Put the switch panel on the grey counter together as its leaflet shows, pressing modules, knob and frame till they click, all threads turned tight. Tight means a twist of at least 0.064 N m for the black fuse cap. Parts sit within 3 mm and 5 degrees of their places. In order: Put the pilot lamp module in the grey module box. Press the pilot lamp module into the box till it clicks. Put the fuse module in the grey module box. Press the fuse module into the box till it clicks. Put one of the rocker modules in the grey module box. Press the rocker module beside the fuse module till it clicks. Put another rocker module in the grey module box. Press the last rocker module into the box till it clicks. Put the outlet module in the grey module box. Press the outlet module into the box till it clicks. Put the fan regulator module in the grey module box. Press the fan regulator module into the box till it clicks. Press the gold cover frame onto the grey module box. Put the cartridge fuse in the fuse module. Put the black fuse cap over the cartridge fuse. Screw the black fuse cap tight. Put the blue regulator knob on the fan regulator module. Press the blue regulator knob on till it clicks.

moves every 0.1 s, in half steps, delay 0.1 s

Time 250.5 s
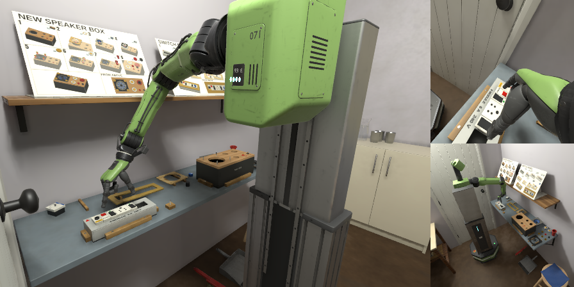C514 R414599439515599494438505422071t515488623i515604624m506544574r490540567e453488476

B500500554
B500500553
R502500499 B500500543
B500500525
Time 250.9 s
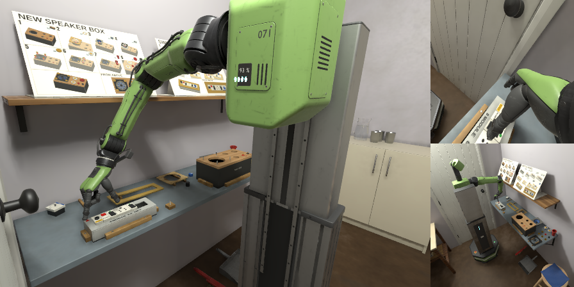C514 R406599418516599497452505413071t515488623i515604624m506544574r490540567e438488459

hold
R502500504
hold
hold
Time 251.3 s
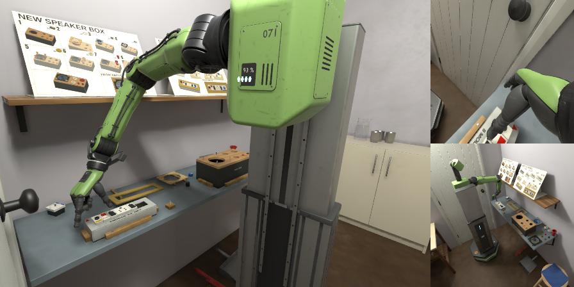C514 R405599414516599497454505411071t515488623i515604624m506544574r490540567e437488457

hold
R483498505503496507500t500506501i500496501
R465496514504492516500t500513501i500488501
R447494524506488521500t500514501i500488501
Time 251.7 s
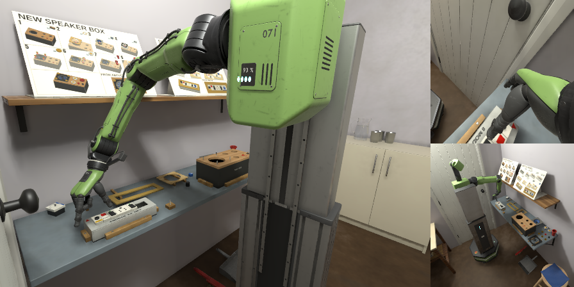C514 R404599415514599498455505411069t515489623i515603625m506544574r490540567e437488458

R435492531507486527500i500491499
R431488537503482529500i500491500
R437486541497482529500t500504499i500496500
R443490541491486532500t500503500i500495500
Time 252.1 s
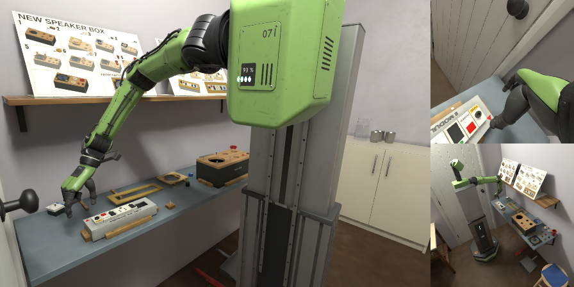C514 R390597422496600502464500407047t515504625i515588626m506544574r490540567e437489458

R445492540489492532500t500504500
R440492539494498533500t500503500
R433492538501502534500t500503500
R432492539508504536500t500499500
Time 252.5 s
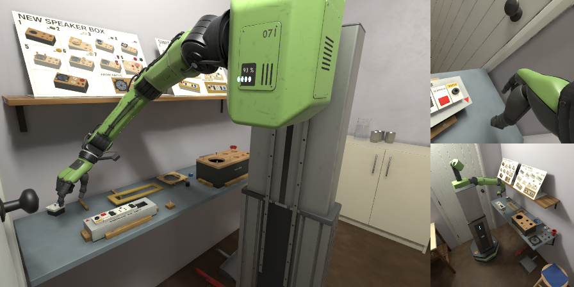C514 R374594431470595496473487405040t515508625i515583626m506544574r490540567e443500459

R430488541514506533500t500505500i500493500m500500499r500501499
R432484545517508532500t500502500i499500500m499500500r500500499
R433482549519508531500t500505500i500495500m500500499r500500499
R436480550520508528500t500500499i500504500m500500501r500500501
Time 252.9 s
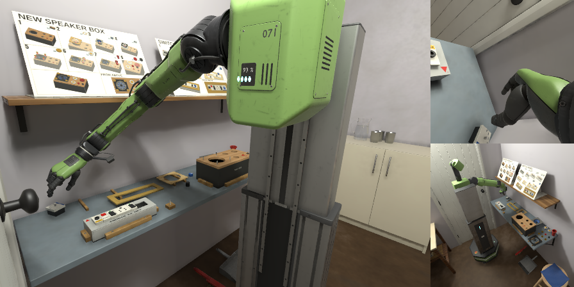C514 R359591441448585507471490405036t515511625i515580626m506544574r490540566e443505456

R441478550521510526500t500499500i500503500r500500501
R451480544519510520500
R466484533514508514500
R482492518509504507500
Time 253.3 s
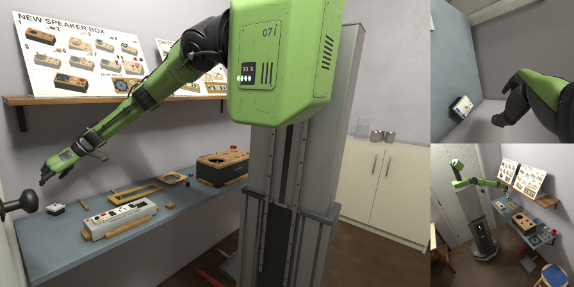C514 R348586451436574520467497406037t515511625i515583626m506544575r490540567e442507454

hold
hold
hold
R499498498
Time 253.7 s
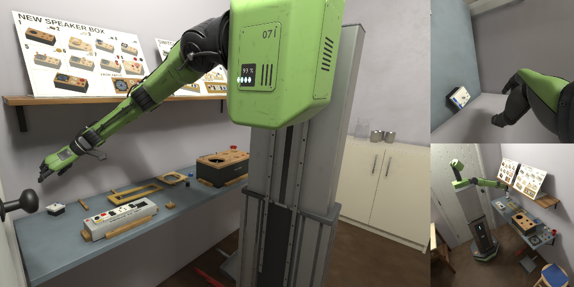C514 R345585453434571524465500406038t515510625i515583626m506544575r490540567e441507454

R498498496
hold
hold
hold
R500504500
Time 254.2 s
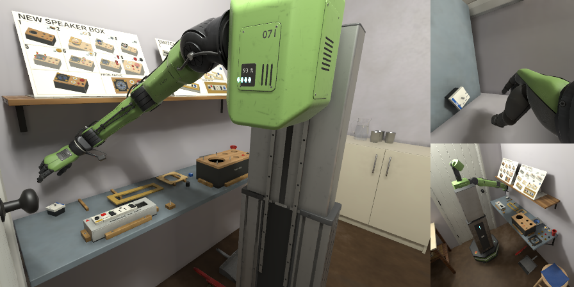C514 R345585453434571525465500406038t515510625i515583626m506544575r490540567e441507454

R500514500
R500526500e502528499
R500538500e502540499
R500550500e503550497
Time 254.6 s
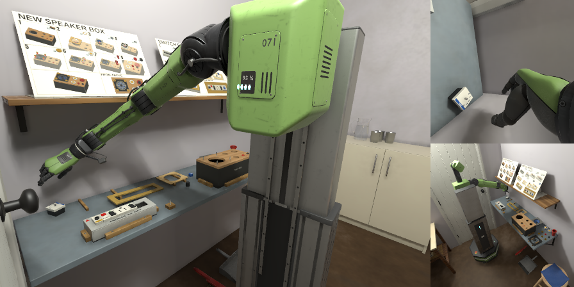C514 R345589453434571524465500406038t515510625i515583626m506544575r490540567e441510454

R500560500e505560496
R498556501500500500500e503556497
R497548499e501550497
R497546499e500546500
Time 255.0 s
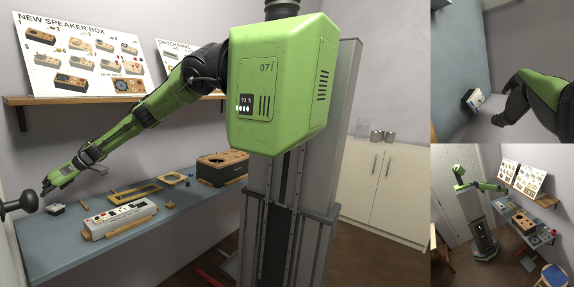C514 R345602453433570525465500406038t515510625i515583626m506544575r490540567e442525453

R498546501e500546500
R498544501e500544500
R498544501e500544500
R497544499e500544500
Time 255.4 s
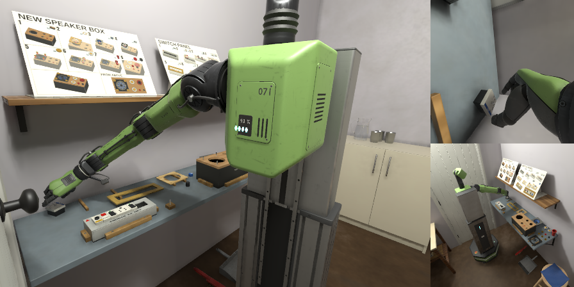C514 R345611453433570525465500406038t515510625i515583626m506544575r490540567e442532453

R497538499e498538501
R498524501e496526502
R498510501
hold
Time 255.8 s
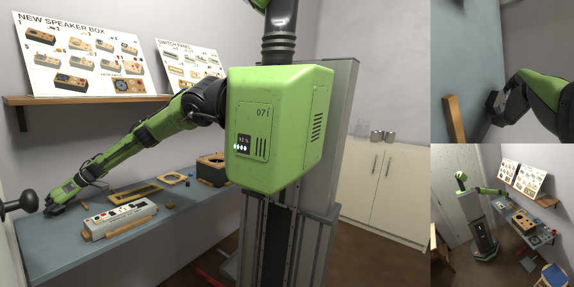C514 R345618453434571525465500406038t515510625i515583626m506544575r490540567e441540454

hold
hold
hold
R500500500t500504500i500496500
Rt500512500i500489500
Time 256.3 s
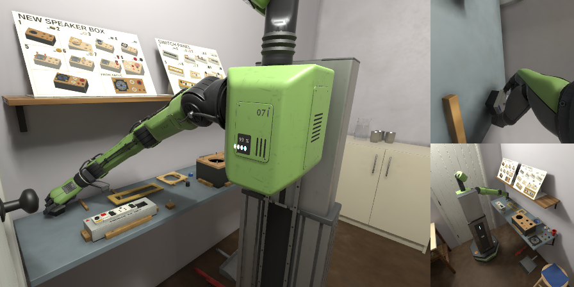C514 R345618453434571525465500406036t515511625i515582626m506544575r490540567e441540454

Ri500488500
Rt500504499i500495499m500500499r500500499
Rt501517496i502482496m500500497r500500498
Rt503534489i505466488r500500497
Rt505543483i507458482m500500497r500500497
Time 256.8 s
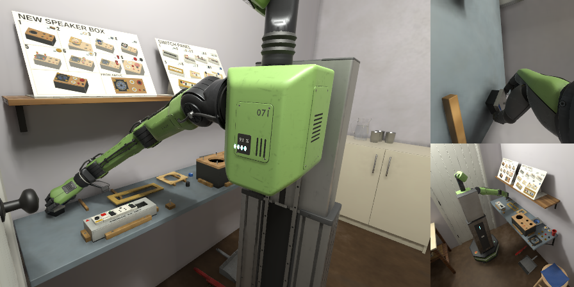C514 R345618453434571525465500406024t515519624i515574625m506544573r490540565e441540454

Rt504541485i506460483m500500497r500500497
Rm500500497r500500497
Rt503536487i506463486m500500497r500500497
Rt503531490i505468489m500500497r500500497
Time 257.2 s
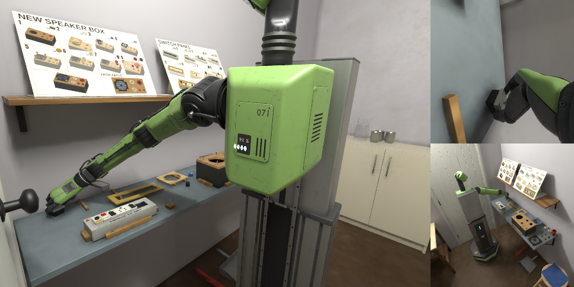C514 R345617453434571525465500406023t515520624i514573625m506544569r490540562e441540454

Rt502525494i504474493m500500497r500501497
R500492500t501521495i503477494m500500497r500501497
R500480500t501519495i503479495m500500497e500482500
R499466498t501518496i503481496m500501498r500501499e500468500
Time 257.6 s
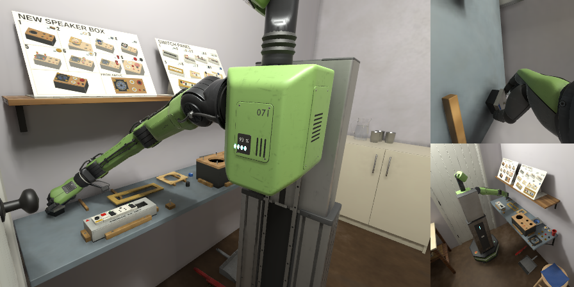C514 R345616453434571525465500406024t515520624i515574625m506544565r490541557e441538454

R502454499t501519496i503480496m500501498r500501499e498456501
R504446498t501525494i503475493r500502499e496448502
R504446498t502528493i503472492e498448501
R502450499i504473492e498452501
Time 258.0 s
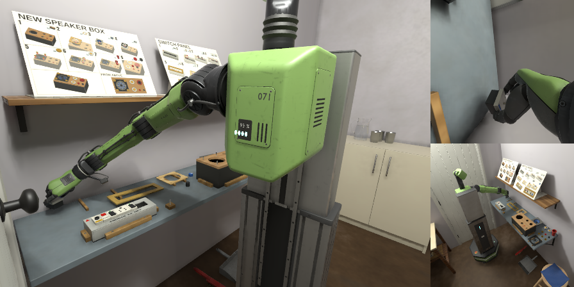C514 R345608453434571524466500406025t515519624i515573625m506545563r490543556e441530454

R502454499t502527493e500456500
R504454498t502526493i503474492e500456500
R504452498e500456500
R504452498e500454500
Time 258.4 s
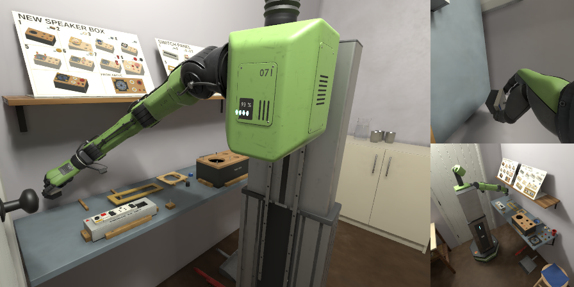C514 R345598453434571524466500406024t515520624i516573626m506545562r490543556e441520454

R502452499e500456500
R502452499t502525494i503475493e500456500
R502454499e500456500
R504462498t502524494i504476493e504464498
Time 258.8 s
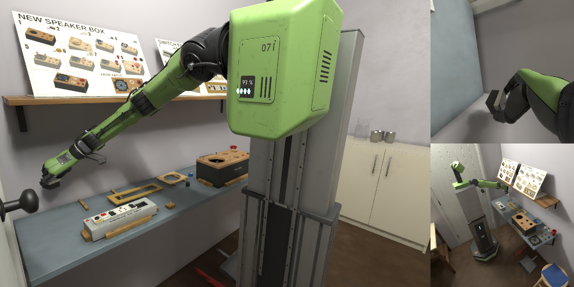C514 R344586453434571524466500406025t515519624i514573625m506545562r490543556e441508454

R504476498t502523494i504477494e504476498
R502490499t502522495i504478495
Ri503478494
Rt502523495i503477494
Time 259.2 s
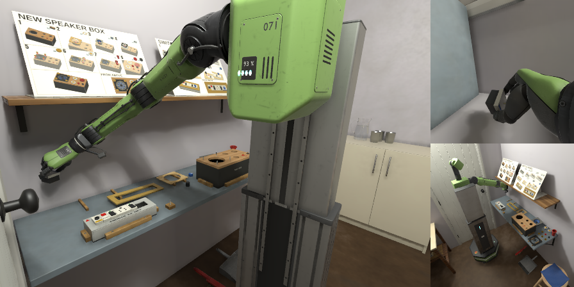C514 R345582453434571525465500406025t515519624i515573625m506545562r490543556e441505454

hold
Rt502524494i502476493
hold
R504502500507498501500
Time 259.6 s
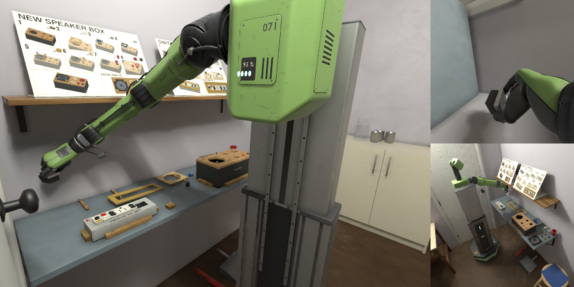C514 R345582453434571524465500406025t515519624i515573625m506545562r490543556e441505454

R506506500516494502500
R507512497525492503500
R509514496531494502500
R512514493535498501500
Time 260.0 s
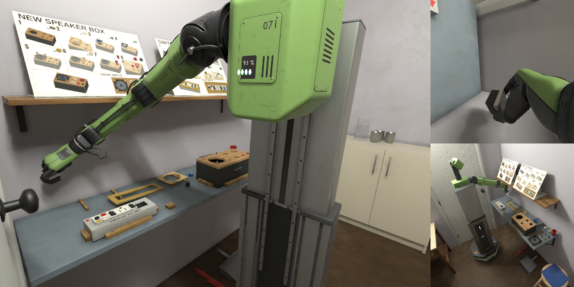C514 R346583453432567530468510406025t515519624i515573625m506545562r490543556e442504455

R515512489534502499500
R516510487530512499500
R520506485524522501500
R524502486516528502500
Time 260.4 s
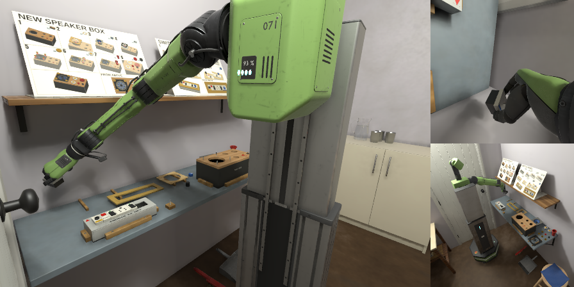C514 R349586452433557547466533412025t515519624i515573625m506545562r490543556e442501457

R528498489508532503500
R531498492502534504500
R532498493498534505500
R531498496496534506500
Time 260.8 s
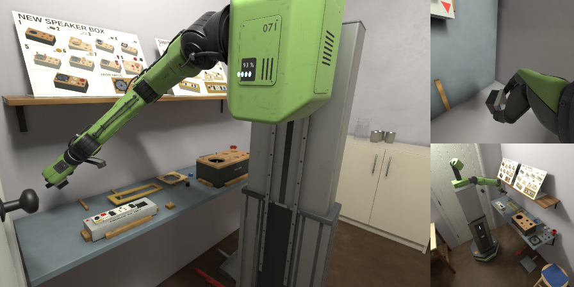C514 R355586450445552565446538425025t515519624i515573625m506545562r490543556e442500457

R532498498496534506500
R533498497495534509500
R535498496495534509500
R537498496492534507500
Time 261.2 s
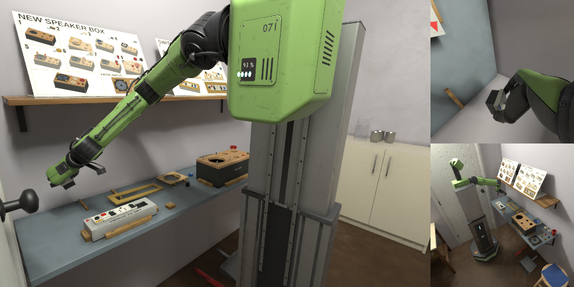C514 R363586450463552577425531442025t515519624i515573625m506545562r490543556e444502458

R538500498492534507500
R539500499492534507500
R538500498493534509500
R540500497493534509500
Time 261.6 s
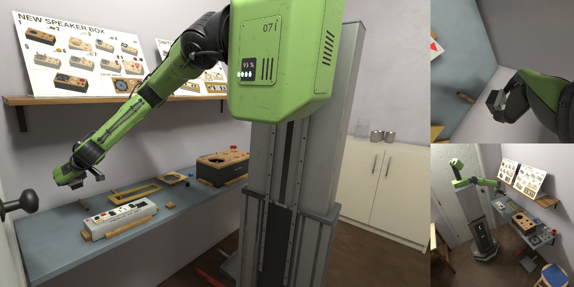C514 R371586449477555581412524459025t515519624i515573625m506545562r490543556e445504458

R542502498493534509500
R544502497493532509500
R546502496491532510500
R546502496493532509500
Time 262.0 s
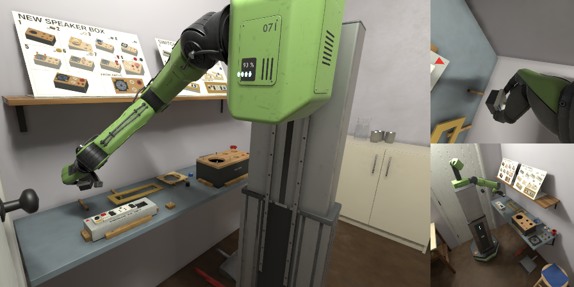C514 R382587449495559581402514484025t515519624i515573625m506545562r490543556e449510458

R548504496493534509500
R549504493493534509500
R552504494495534509500
R555506493495534509500
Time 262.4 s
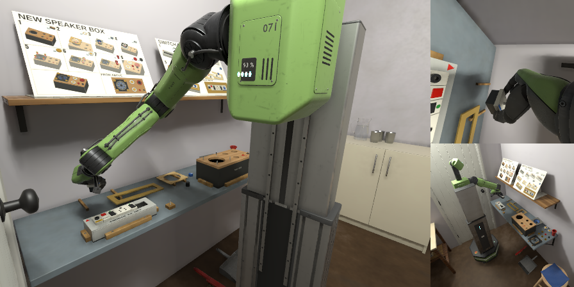C514 R393588447510563577400506508025t515519624i515573625m506545562r490543556e453515457

R557506492495534509500
R559506491495534509500
R560506488497534508500
R563506485497534508500
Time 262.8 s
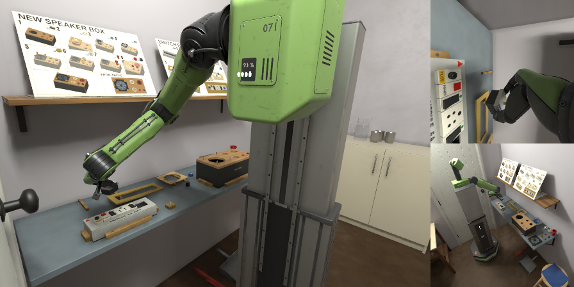C514 R406590445524567571405499533025t515519624i515573625m506545562r490543556e458522455

R563506485499534507500
R555504486500528504500
R541504490500520504500
R523502493499512503500
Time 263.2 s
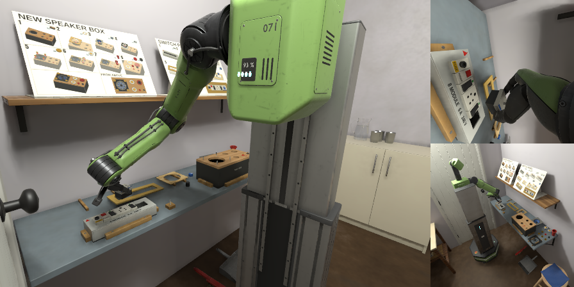C514 R418591442534569564414495551025t515519624i515573625m506545562r490543556e462526453

hold
hold
hold
B500500499
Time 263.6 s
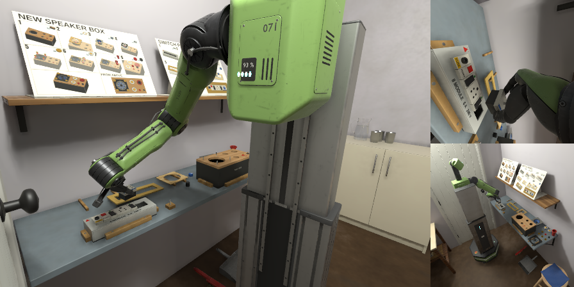C514 R421591441537569562417494556025t515519624i515573625m506545562r490543556e463528452

B500500489
B500500473
R502500504 B500500461
B500500463
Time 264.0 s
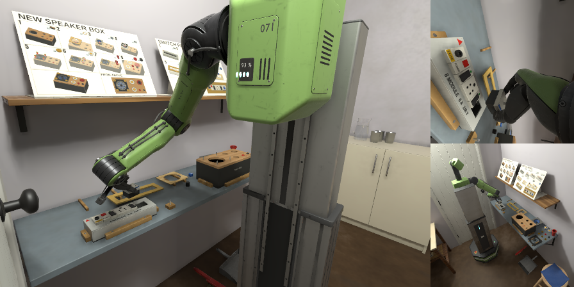C514 R424591447540569560420494560025t515519624i515573625m506545562r490543556e466528455

B500500477
hold
R497498495
hold
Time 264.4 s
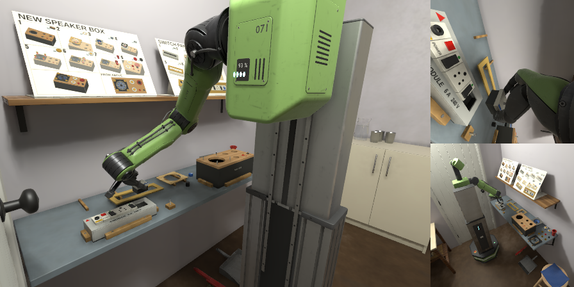C514 R428591454543569558424494564025t515519624i515573625m506545562r490543556e472528460

hold
hold
R502538504495508498500
R502570504491514496500
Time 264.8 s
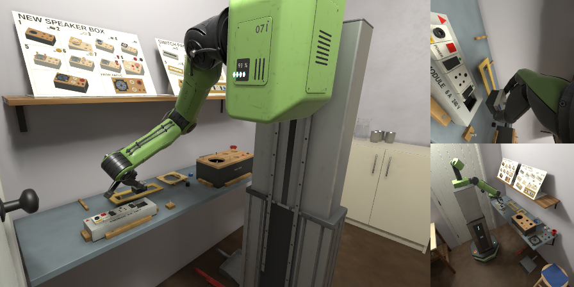C514 R428592454543569558424494565025t515519624i515573625m506545562r490543556e471528460

R501552502
hold
hold
hold
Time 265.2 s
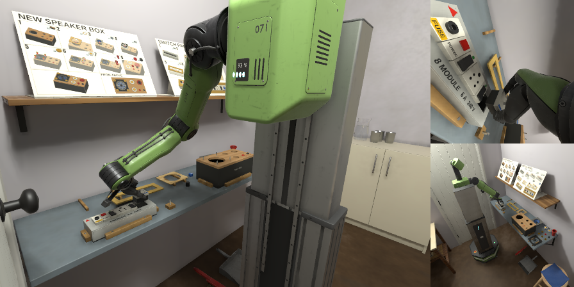C514 R428601454548570552428498569025t515519624i515573625m506545562r490543556e473533456

R500500500
hold
R499510498e500510500
R500522500e500522500
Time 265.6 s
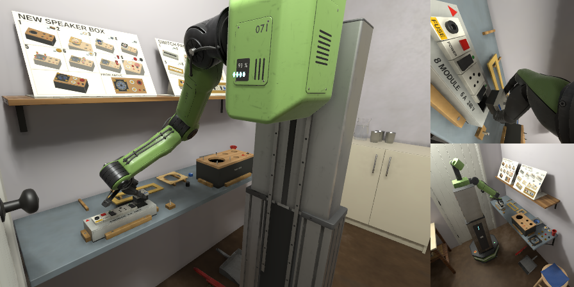C514 R428602454548571552428498569025t515519624i515573625m506545562r490543556e473533456

R502526499e500526500
R499518498e502516499
R499506498e502504499
hold
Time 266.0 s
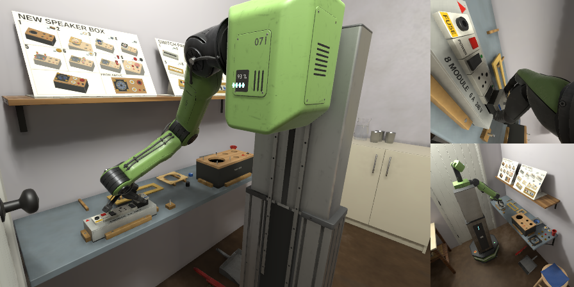C514 R428606454548571552428498569025t515519624i515573625m506545562r490543556e473537456

hold
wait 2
R502498499
R502496499
R500496500e500494500
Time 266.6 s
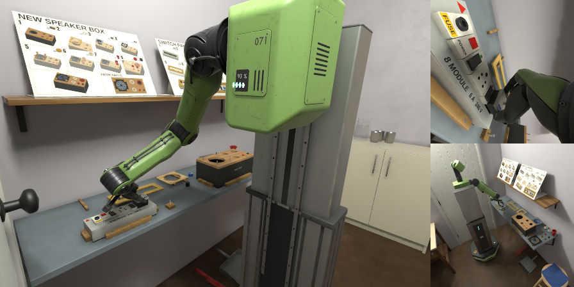C514 R428606454548571552428498569025t515519624i515573625m506545562r490543556e473537456

Re501496497
hold
hold
hold
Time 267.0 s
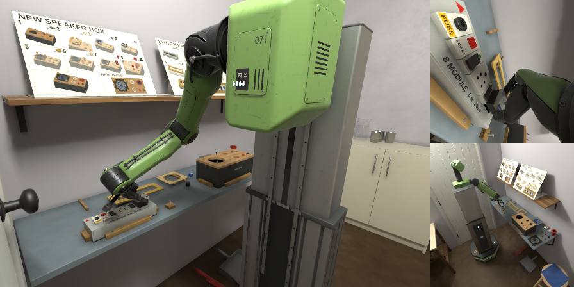C514 R428605454548571552428498569025t515519624i515573625m506545562r490543556e473537456

hold
R501500497
R501500497500502500500
hold
R500500500500500500500
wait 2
R500508500
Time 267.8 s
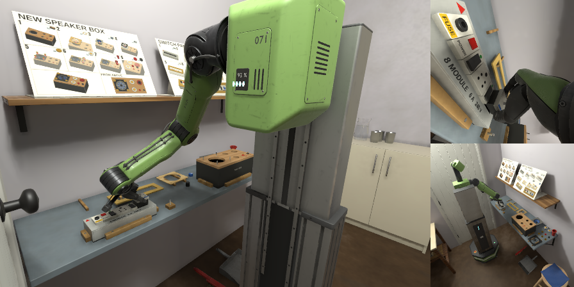C514 R428605454548571552428498569025t515519624i515573625m506545562r490543556e473537455

R500518500e500516500
R502520499e501522502
R502512499
hold
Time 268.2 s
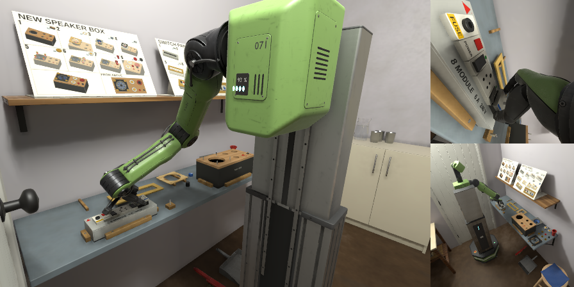C514 R428609454548571552428498569025t515519624i515573625m506545562r490543556e473540456

hold
hold
Rt502519496i502481496
Rt501507499i501493499
